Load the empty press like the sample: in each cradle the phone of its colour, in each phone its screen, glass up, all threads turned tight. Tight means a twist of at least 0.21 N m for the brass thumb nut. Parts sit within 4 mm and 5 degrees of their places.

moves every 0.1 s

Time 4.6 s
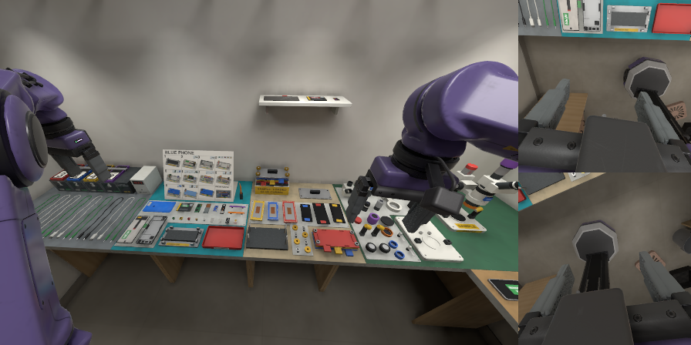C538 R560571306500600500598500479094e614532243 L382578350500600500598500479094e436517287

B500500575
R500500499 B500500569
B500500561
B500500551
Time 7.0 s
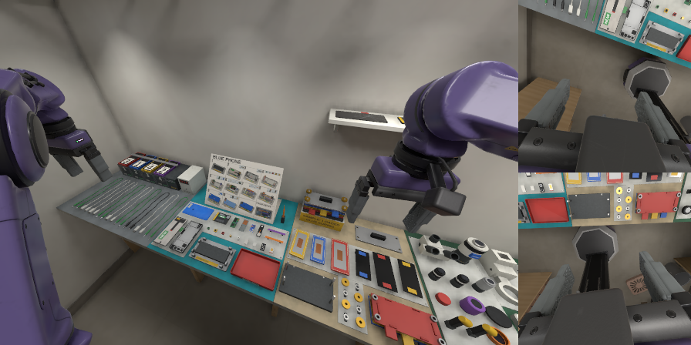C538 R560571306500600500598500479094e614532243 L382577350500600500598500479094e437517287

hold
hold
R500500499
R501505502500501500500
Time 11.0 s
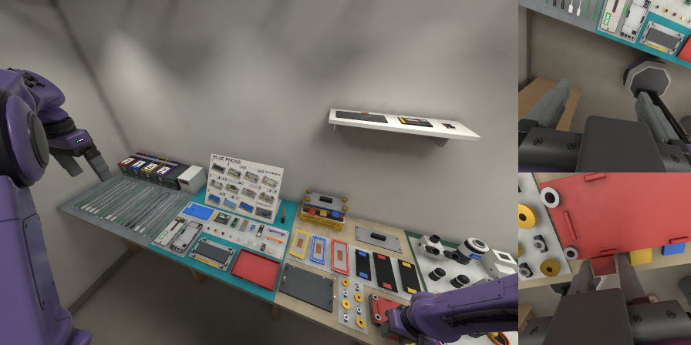C538 R606686284500600500594500466029e612549267 L382578350500600500598500479094e437517287

hold
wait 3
R500494500
R500486500
R499471501
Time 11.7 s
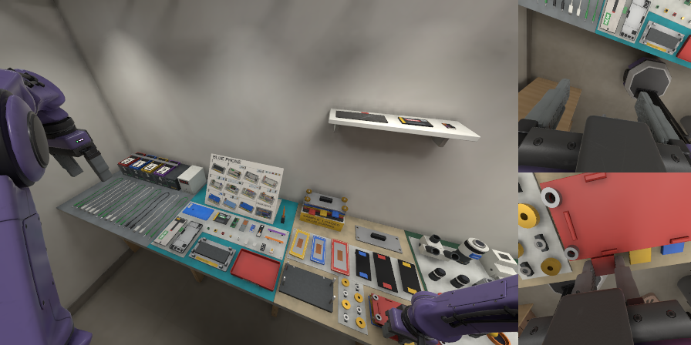C538 R606685284500600500594500465029e613548266 L382578350500600500598500479094e437517287

R495459502
R483453505e497466470
R469455510e487468481
R454467516e475476503
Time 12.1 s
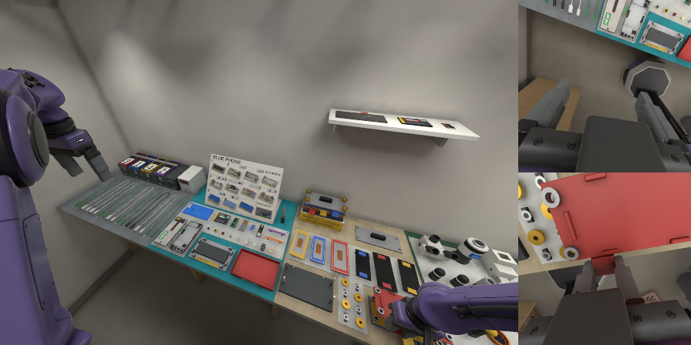C538 R602671286500600501594500465029e612538257 L382577350500600500598500479094e436517287

R444481520e465484522
R438492522e459491535
R435498522e455496538
R434499522e455500535
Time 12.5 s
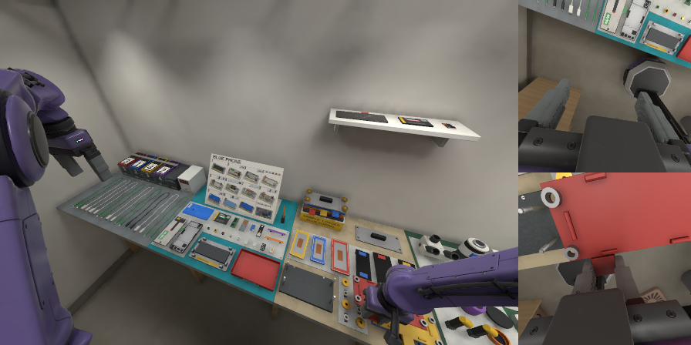C538 R584666292501600500594499465029e600533266 L382578350500600500598500479094e437517286

R434500522e455502531
R434500522e457504528
R434500522e459506525
R438500521e463508521
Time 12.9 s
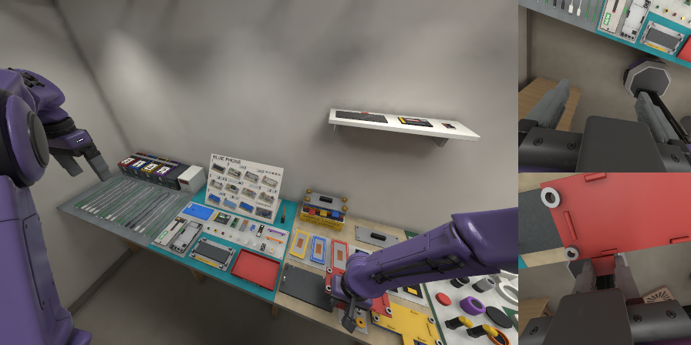C538 R562666299501600500594499465029e585534276 L382577350500600500598500479094e437517287

R444500519e468509517
R456500514e476507512
R470499510
R483499506
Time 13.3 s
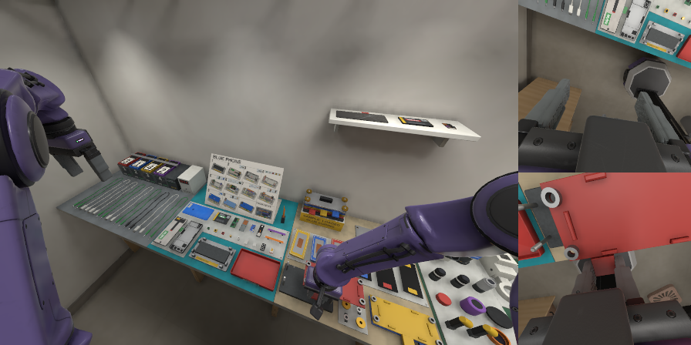C538 R547666304500600500594500465029e577536280 L382577350500600500598500479094e437517287

hold
hold
R500500500
hold
hold
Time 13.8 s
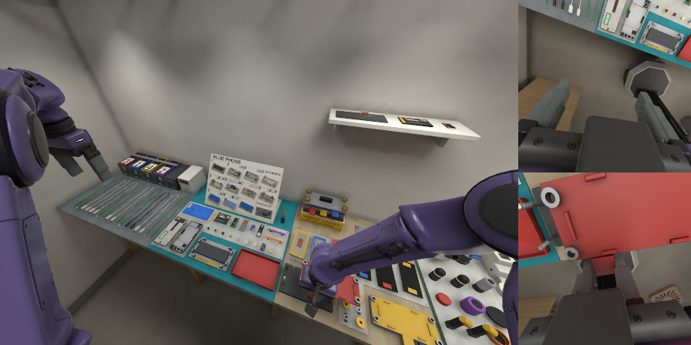C538 R545666305500600500594500465029e575537281 L382577350500600500598500479094e437517287

R497501501
R492503503
R483506507
R476508509
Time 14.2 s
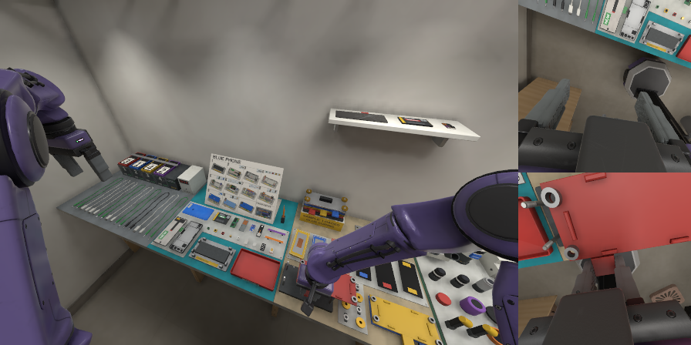C538 R542667307500600500594500465029e574538282 L382577350500600500598500479094e437517287

R471510511
R470510511501500500500
R475509509e483513509
R481506507
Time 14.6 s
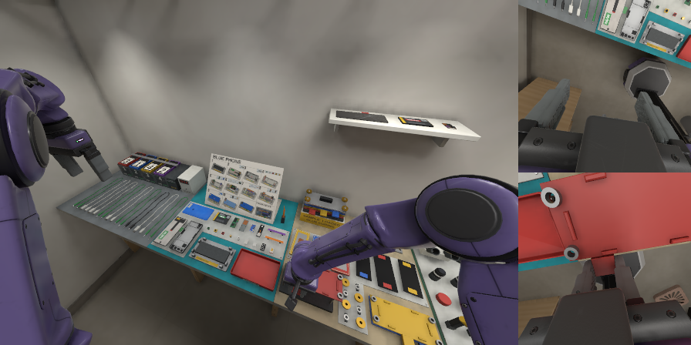C538 R533671310500600501594500465029e567542285 L382577350500600500598500479094e437517287

hold
R495502502
R499504501
R500507500
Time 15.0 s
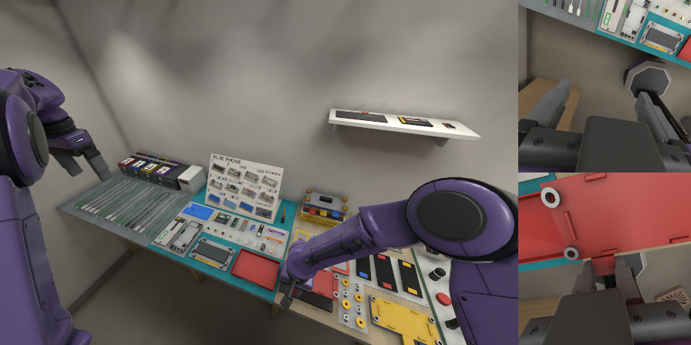C538 R531672311500600501594500465029e565544287 L382577350500600500598500479094e437517287

R500509500
R500509500
R500507500
hold
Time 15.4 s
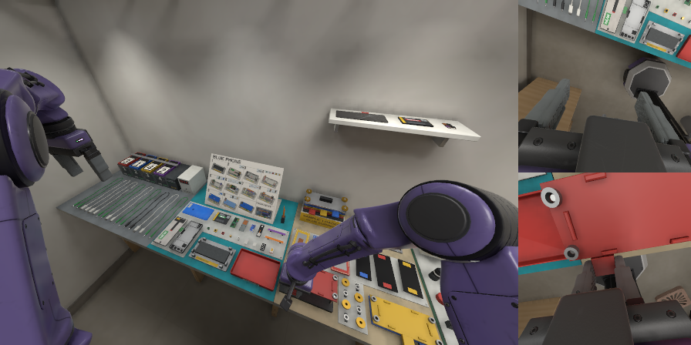C538 R531674311500600501594500466029e564546288 L382577350500600500598500479094e437517287

R500501500
hold
hold
R500506500
R501514500
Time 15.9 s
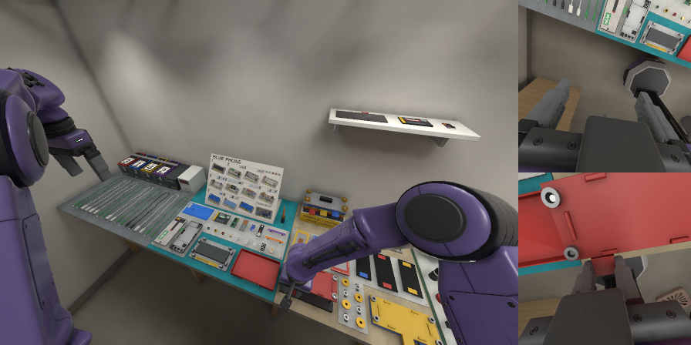C538 R531675311500600501594501465029e564546288 L382577350500600500598500479094e437517287

R501527499
R501535500
R500535500
R500528500e489523508
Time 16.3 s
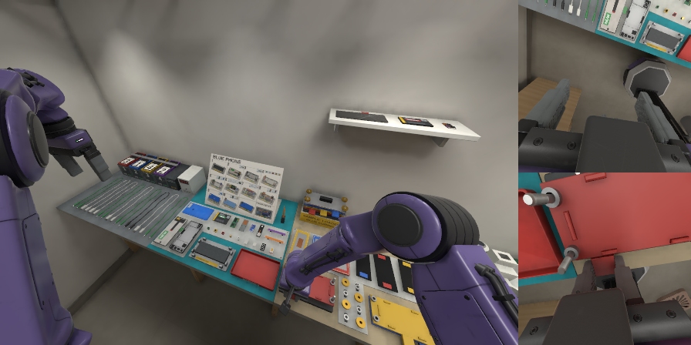C538 R531685311500600501594500465029e559553291 L382577350500600500598500479094e437517287

R500517500
R500508500500500500510
R500502500500500500509
hold
